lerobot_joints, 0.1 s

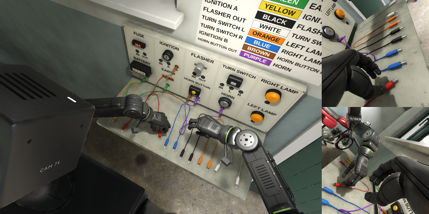R joints 37 62 -52 110 124 -44 -75, 440 -132 172, 15 48 -87, 4 87 49, 21, tips 13 22 105, 20 56 105, 5 57 105, -8 34 55, -18 32 50. L joints 34 32 -61 110 44 -61 2, 428 10 49, 0 0 -100, -49 87 0, 21, tips 13 -23 104, 19 -56 105, 5 -56 105, -8 -34 55, -18 -33 50. Torso joints 765. Base. Camera 79 -193 868, 47 27 -84, 48 -88 -1
{"right_j1.pos": 37.1, "right_j2.pos": 62.2, "right_j3.pos": -52.2, "right_j4.pos": 110.4, "right_j5.pos": 123.9, "right_j6.pos": -44.0, "right_j7.pos": -75.0, "right_grip.pos": 27, "right_thumb_x.pos": 12.6, "right_thumb_y.pos": 22.3, "right_thumb_z.pos": 104.9, "right_index_x.pos": 19.6, "right_index_y.pos": 56.0, "right_index_z.pos": 105.3, "right_middle_x.pos": 5.1, "right_middle_y.pos": 56.7, "right_middle_z.pos": 105.4, "right_ring_x.pos": -8.5, "right_ring_y.pos": 33.8, "right_ring_z.pos": 55.2, "right_little_x.pos": -18.1, "right_little_y.pos": 32.5, "right_little_z.pos": 49.7, "left_j1.pos": 34.3, "left_j2.pos": 31.7, "left_j3.pos": -61.0, "left_j4.pos": 109.9, "left_j5.pos": 43.9, "left_j6.pos": -60.9, "left_j7.pos": 2.3, "left_grip.pos": 26, "left_thumb_x.pos": 12.6, "left_thumb_y.pos": -22.7, "left_thumb_z.pos": 104.4, "left_index_x.pos": 19.3, "left_index_y.pos": -56.3, "left_index_z.pos": 105.5, "left_middle_x.pos": 5.2, "left_middle_y.pos": -56.2, "left_middle_z.pos": 105.3, "left_ring_x.pos": -8.4, "left_ring_y.pos": -34.3, "left_ring_z.pos": 55.0, "left_little_x.pos": -18.2, "left_little_y.pos": -32.8, "left_little_z.pos": 50.4, "t1.pos": 765.2, "forward.pos": 0.0, "left.pos": 0.0, "turn_left.pos": 0.0}

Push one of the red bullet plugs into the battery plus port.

{"right_j1.pos": 37.1, "right_j2.pos": 62.2, "right_j3.pos": -52.2, "right_j4.pos": 110.4, "right_j5.pos": 123.9, "right_j6.pos": -44.0, "right_j7.pos": -75.1, "right_grip.pos": 27, "right_thumb_x.pos": 12.5, "right_thumb_y.pos": 21.5, "right_thumb_z.pos": 104.2, "right_index_x.pos": 19.6, "right_index_y.pos": 55.9, "right_index_z.pos": 105.3, "right_middle_x.pos": 5.2, "right_middle_y.pos": 57.3, "right_middle_z.pos": 105.8, "right_ring_x.pos": -8.5, "right_ring_y.pos": 33.9, "right_ring_z.pos": 55.1, "right_little_x.pos": -17.7, "right_little_y.pos": 33.2, "right_little_z.pos": 49.7, "left_j1.pos": 32.8, "left_j2.pos": 31.6, "left_j3.pos": -61.8, "left_j4.pos": 107.6, "left_j5.pos": 42.9, "left_j6.pos": -58.1, "left_j7.pos": 1.0, "left_grip.pos": 26, "left_thumb_x.pos": 12.6, "left_thumb_y.pos": -22.8, "left_thumb_z.pos": 104.4, "left_index_x.pos": 19.3, "left_index_y.pos": -56.3, "left_index_z.pos": 105.4, "left_middle_x.pos": 5.2, "left_middle_y.pos": -56.7, "left_middle_z.pos": 105.2, "left_ring_x.pos": -8.5, "left_ring_y.pos": -34.4, "left_ring_z.pos": 54.3, "left_little_x.pos": -18.1, "left_little_y.pos": -32.9, "left_little_z.pos": 50.5, "t1.pos": 765.2, "forward.pos": 0.1, "left.pos": 0.0, "turn_left.pos": 0.0}
